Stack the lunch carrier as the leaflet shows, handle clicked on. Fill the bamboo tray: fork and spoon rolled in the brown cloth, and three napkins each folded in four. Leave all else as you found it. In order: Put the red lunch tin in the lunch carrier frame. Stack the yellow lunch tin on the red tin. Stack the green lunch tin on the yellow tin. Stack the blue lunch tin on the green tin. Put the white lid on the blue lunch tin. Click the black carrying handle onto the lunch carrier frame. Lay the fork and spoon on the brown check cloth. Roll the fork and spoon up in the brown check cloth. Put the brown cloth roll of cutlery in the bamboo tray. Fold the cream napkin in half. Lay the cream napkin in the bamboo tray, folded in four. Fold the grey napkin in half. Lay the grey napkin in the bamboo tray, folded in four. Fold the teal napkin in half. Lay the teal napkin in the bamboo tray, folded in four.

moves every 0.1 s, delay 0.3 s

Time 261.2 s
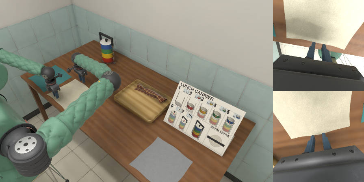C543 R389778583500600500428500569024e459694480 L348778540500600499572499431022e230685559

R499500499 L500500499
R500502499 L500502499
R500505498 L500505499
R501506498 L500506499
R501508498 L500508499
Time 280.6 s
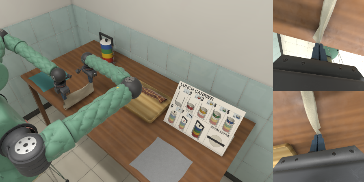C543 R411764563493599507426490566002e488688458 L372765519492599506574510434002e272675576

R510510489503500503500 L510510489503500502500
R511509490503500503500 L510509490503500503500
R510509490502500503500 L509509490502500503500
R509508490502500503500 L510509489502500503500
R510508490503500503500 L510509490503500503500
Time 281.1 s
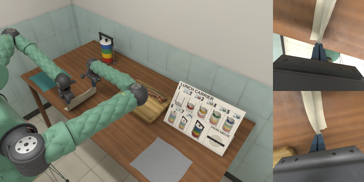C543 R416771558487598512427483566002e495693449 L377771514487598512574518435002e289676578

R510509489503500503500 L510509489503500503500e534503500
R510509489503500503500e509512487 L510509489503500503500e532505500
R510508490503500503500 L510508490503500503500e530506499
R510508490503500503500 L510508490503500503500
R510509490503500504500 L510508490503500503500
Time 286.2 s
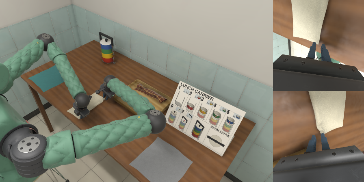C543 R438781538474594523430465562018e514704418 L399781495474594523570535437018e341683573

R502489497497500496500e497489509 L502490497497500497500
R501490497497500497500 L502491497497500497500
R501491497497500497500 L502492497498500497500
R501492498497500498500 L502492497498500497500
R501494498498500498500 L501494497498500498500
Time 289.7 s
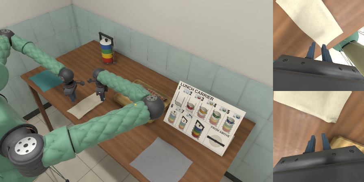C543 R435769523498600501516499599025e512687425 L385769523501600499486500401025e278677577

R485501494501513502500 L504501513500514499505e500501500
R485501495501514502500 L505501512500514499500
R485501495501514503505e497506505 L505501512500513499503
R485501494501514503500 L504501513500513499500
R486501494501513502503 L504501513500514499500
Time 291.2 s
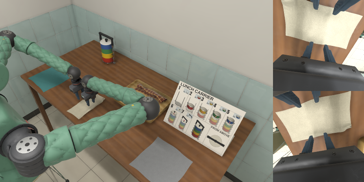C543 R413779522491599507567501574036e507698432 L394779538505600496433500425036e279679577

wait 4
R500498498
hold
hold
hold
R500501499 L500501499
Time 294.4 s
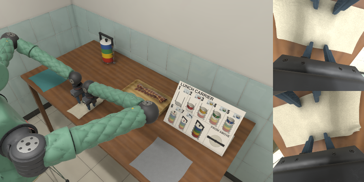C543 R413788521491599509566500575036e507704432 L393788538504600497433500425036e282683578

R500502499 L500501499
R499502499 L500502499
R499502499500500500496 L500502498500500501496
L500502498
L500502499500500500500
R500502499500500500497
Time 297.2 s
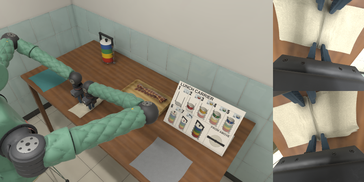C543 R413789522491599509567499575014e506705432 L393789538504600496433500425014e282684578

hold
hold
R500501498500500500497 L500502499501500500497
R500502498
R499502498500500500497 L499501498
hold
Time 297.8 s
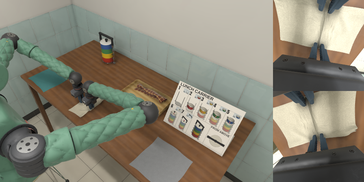C543 R413789522491599509567499574008e506705432 L393789538504600496434500425006e282684578

L499501499500500500497
hold
L499502499
hold
hold
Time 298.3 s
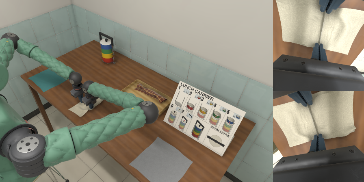C543 R413789522491599509567499574003e506705432 L393789538504600497433500425002e282684578

R500502498499500500497 L499501499500500501506
R500503498
L500502499500500500500
hold
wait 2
R501502498500500501506
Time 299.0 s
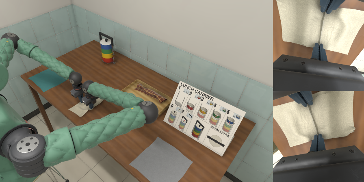C543 R413789522491599509567499575002e506705432 L393789538504600496433500425003e282684578

hold
R500502498500500500500
hold
R500501497 L499500499
R501498497 L499497499
R501494497 L500493499
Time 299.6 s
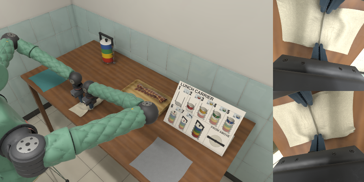C543 R413789522491599509567500575002e506705432 L393789538503600496433500425003e282684578

R500489498 L500488499
R500484497 L499484499
R500481497 L499481500
R500480497 L500480500
R501480498499500499500 L500479500
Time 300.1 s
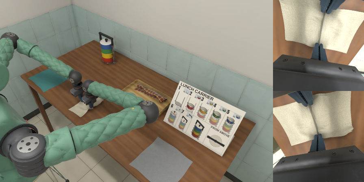C543 R413785522490599509567500575002e507703431 L393785538504600496433500425003e281683578

R501480498 L500479500e500489500
R501480498 L501480500
R502479498 L502479500
R502480498e500490501 L501480500
R502480498e500489501 L502480501
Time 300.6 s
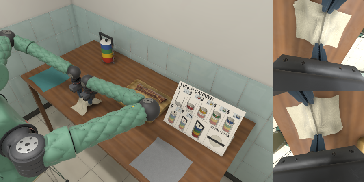C543 R413776521491599508567500575002e507698431 L393776538504600496433500425002e279679577

R503480499e500489501 L502480501
R505480499e501493499 L503480501
R505479500e501492499 L504479500
R505479500 L504479501
R506479500 L504479501
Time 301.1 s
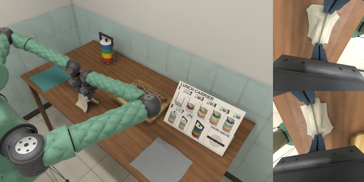C543 R414764522491599508567500575002e509691430 L395764539504600496433500425002e277673577

R505481499 L504480500
R505480499 L504480501
R505481500 L504481501e505491500
R504483500 L503483500
R504486499 L502486500
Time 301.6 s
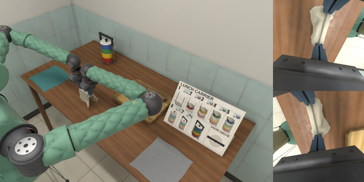C543 R416754523491599508567500575002e509685429 L397754540504600496433500425002e278669576

R503490498 L502489500
R502493498 L501493500
hold
L500498499
hold
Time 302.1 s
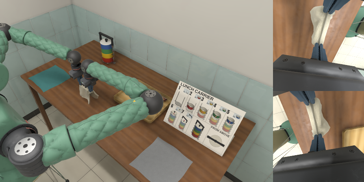C543 R418748523491599508567500575002e510682428 L399748540504600496433500425002e278666576

hold
hold
hold
hold
hold
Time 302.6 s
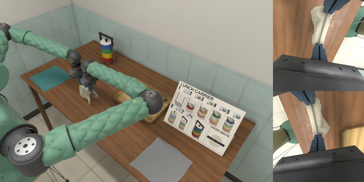C543 R418748523491599508567500575002e510682428 L399748540504600496433500425002e278666576

hold
hold
hold
hold
hold
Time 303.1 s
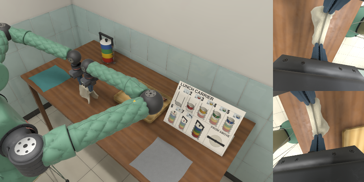C543 R418748523491599508567500575002e510682428 L399748540504600496433500425002e278666576

hold
hold
hold
hold
hold
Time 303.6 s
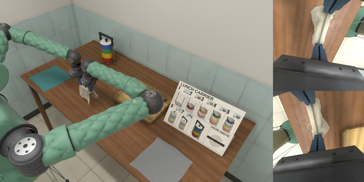C543 R418748523491599508567500575002e510682428 L399748540504600496433500425002e278666576

R501498499
R504498499 L503499500
R508498499 L507499500
R512498500 L511498501
R515498501 L514498502
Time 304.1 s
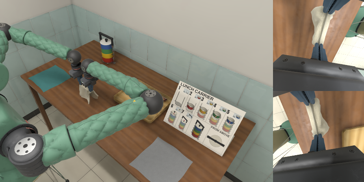C543 R418748523491599508567500575002e510682428 L399748540504600496433500425002e279666576

R519498502 L518498502
R522498502e504499492 L520498503
R523498502e504500493 L521497503e525498502
R523497502 L522497503e526497502
R522497502 L522497503e526499502
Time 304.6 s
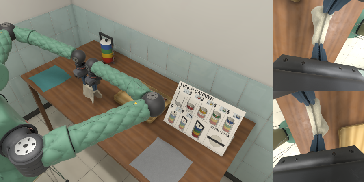C543 R427748525491599508567500575002e512682424 L408748542503600496433499425002e287666577

R522499502 L522499503e525502502
R523498503 L522498504e526502501
R523498503 L522498503e527501500
R522497502 L521498503
R522497502 L521498503
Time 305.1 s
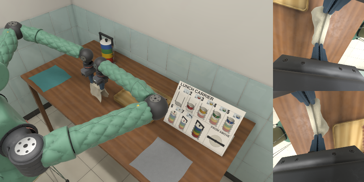C543 R439748527491599508567500575002e514682419 L420747544504600496433499426002e299664577

R522498502 L521498503
R523498503 L522498503
R522498503 L522498503
R523498503 L523498503
R523498503e501502498 L522498503
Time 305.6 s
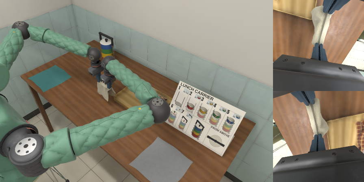C543 R451747530491599508567500575002e516683414 L432747546503600496433499425002e310664577

R522498502e500501500 L521498503
R521498503e500501500 L521498504
R521498504e499506503 L521499505
R522497506e499505503 L521498506
R521499507 L520499507
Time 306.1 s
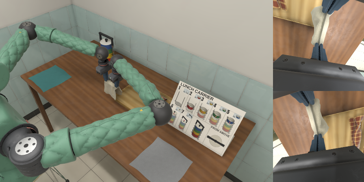C543 R463747532491599508567500575002e518682411 L444747549503600496433499425002e321665576

R519499508 L520499508
R519499508 L520498510e525505495
R519499509 L519498510e523504495
R520499509 L519499510e524507495
R519499509 L519499510e524509495
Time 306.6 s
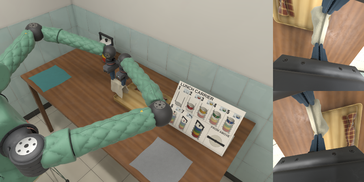C543 R474747537491599508567500575002e518683411 L456747553503600496433499425002e331665574

R519500509 L519499509e525508494
R519499509 L519499510
R519499509 L519499510
R519499510 L519499511
R519499510e494503514 L520499511
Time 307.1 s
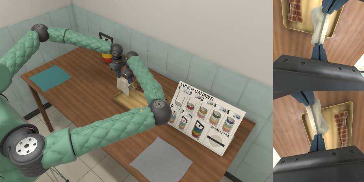C543 R485747542491599508567500575002e517684413 L465747558503600496433499426002e338666572

R519499510 L519499511
R517499509 L517499509
R510500505 L510500506
hold
hold
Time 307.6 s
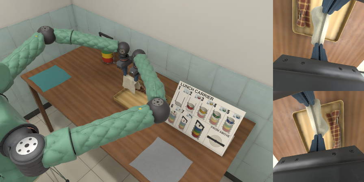C543 R496748548491599508567500575002e515684417 L477748565503600496433499425002e350669569

hold
hold
R507500505 L507500505
R514502510 L514502511e524511491
R517503513 L516503514e526512490
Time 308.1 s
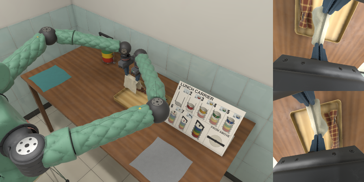C543 R497748548491599508567500575002e515684417 L478748565504600496433500425002e350669569

R515503514 L515503514e525512490
R513503514 L513504514
R512504513 L511504514
R508508509501500499500 L507508510501500499500
R504512506501500498500e492509515 L504512507502500499500
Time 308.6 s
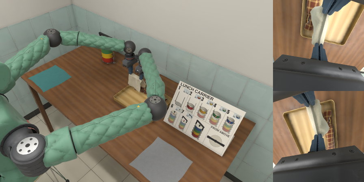C543 R505750556490599508567500575002e512686424 L487750573503600496433499425002e359672565

R501515501502501498500 L500515502502500498500e511514496
R497515496502501498500 L496516497502500498500e507510498
R493513491502500498500e500515500 L492512492503500498500e500511501
R489515488502500498500 L489514488503500498500e498514502
R488511487502500497500 L488510488503500498500e496508502
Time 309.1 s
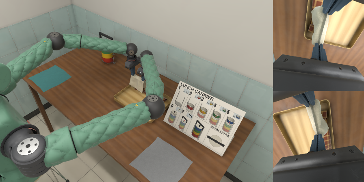C543 R508757559493599510567497574002e511688426 L489757576505600498433502425002e361676564

R488508486502500497500 L487508486502500498500
R487508485503500498500 L485509486502500498500
R486509485503500498500 L485510486502500498500
R487510486502500498500 L487509486503500498500
R488511486502501498500e501507497 L487510487503500498500
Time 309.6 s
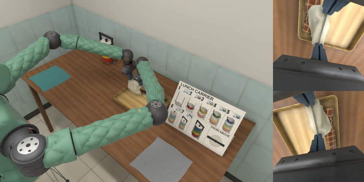C543 R501764552497599515567490574002e515692417 L483765568510599503434509426002e354676568

R488510486502501497500e502504494 L487510487503500498500
R488509486503500497500 L487511486502500497500e496507502
R488511486502500498500 L486512486502500498500
R488510486502500498500 L488508487503500498500
R488512486503500497500 L487512487503499498500
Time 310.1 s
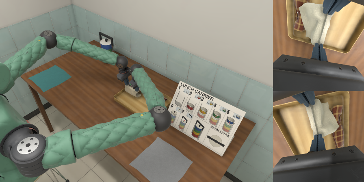C543 R495771544502598520567484573002e518693410 L476772561514599508434516426002e348677570

R488511487503500497500 L487511487503499497500
R488511487503501497500 L487511487504500497500
R488511486504501496500 L487511487504500497500
R488511487504500496500 L488511488504500497500e501506500
R489511487504500497500 L488511488504500496500e501506500
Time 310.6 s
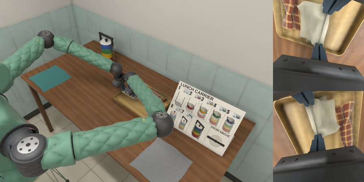C543 R489777538506597525566477572002e519695406 L470777555519597513436523427002e344677572

R491510488503500497500 L490509489504500497500
R491507490502500497500 L490508490503500498500
R492505493502501498500 L492506493502500498500
R495504495502501498500 L494504495
L497501498501499499500
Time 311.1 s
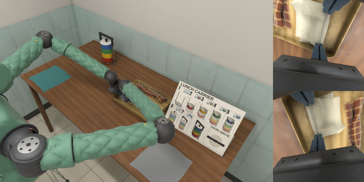C543 R483784531512594532564468570002e521699400 L465784548525595520437532429002e341678573

hold
hold
L498499500
hold
hold
R499498499500500500516 L499499499500500501516
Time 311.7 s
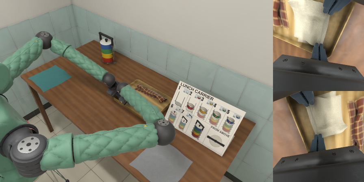C543 R482785530514593534564465568002e521700398 L463785546527594522438534429002e340680573

hold
L499498500
hold
hold
hold
hold
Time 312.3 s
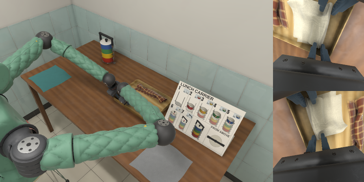C543 R482785529514593534564466568018e521700398 L463786546526594522438534429018e340680573

hold
R498499500 L498499500
hold
L498499500
R499498500
hold
L499498499
R498496498 L497495498
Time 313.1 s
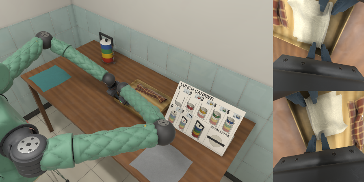C543 R482785530514593534564466568018e521700399 L463786547526594522438534429018e340680573

R497493497 L496492496
R496490496499500500500 L495488495
R495488495 L495485495498500501500
R496484494498500502500 L495481496496500503500e501492499
R497481495496499504500e500491503 L495477496495501504500
R498479495496499504500 L495475496495501505500
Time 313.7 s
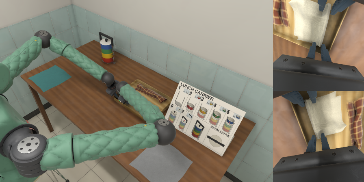C543 R481782529514593533564466569018e521699398 L461782545526594522438533429018e339678573

R497479495495500504500 L494477496495500505500
R498482494495500504500 L493482496496497504500
R500483493496499503503 L492487497497495503503
R503487489496497502500 L491491496497494502500
R505490486496495501500 L491493496497493502505
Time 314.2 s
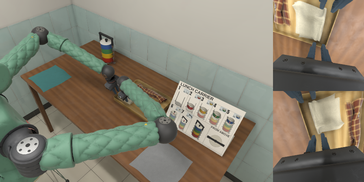C543 R480773526507596526566475571018e522694397 L459771543518597513436522427018e336672573

R507492483496495500500 L491494495497492502500
R508493482496495500503 L491495495498492503500
R509493482496494500500e502495493 L490494495498492503500e505503499
R509493482496494500500 L490494495497492502503e503500499
R508493482496494500500 L490494496497492502500
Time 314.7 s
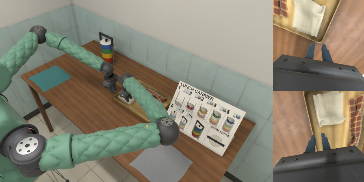C543 R483767518503598519560483578024e524690390 L454767541512599510446514417023e334670574

R507494482495495500504 L490494496498492502500
R508494482495495500500 L490494495498493502500
R508494482496494500500 L490494495497493502504
R508494483496494500500 L490495495497492502500
R508493482496495500504 L490494496498492502500
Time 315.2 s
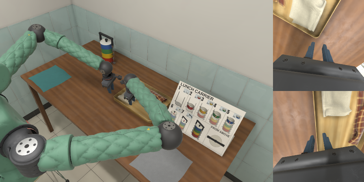C543 R488764508501599511552490585028e525686383 L449764539506600507459509409026e332667574

R508493483496495500500e501496494 L491494496498493502500e502504500
R508494483496495500500 L491494495498493502503e502503500
R507495485496495500500 L491495496498493502500e501501500
R505495487497496500500 L492496497498494502500
R504495490498497500500 L494496497498496501500
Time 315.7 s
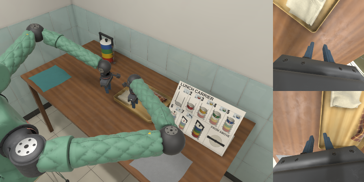C543 R493762498500600504542496591032e526684376 L444762536502600503472503404033e330667575

R503496493498498499503 L496497498499497500500
L497498499
hold
hold
hold
